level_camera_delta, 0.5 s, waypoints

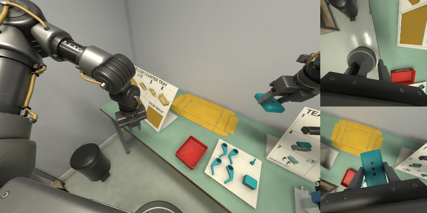R 428 283 334, 4 93 37, 99 0 -11, 55. L -113 424 306, -1 100 6, 90 -2 44, 25. Base. Camera 606, 0 68 73, 100 0 0

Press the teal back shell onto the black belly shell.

R499499500500499500490 L500500499500499500500 B501500333
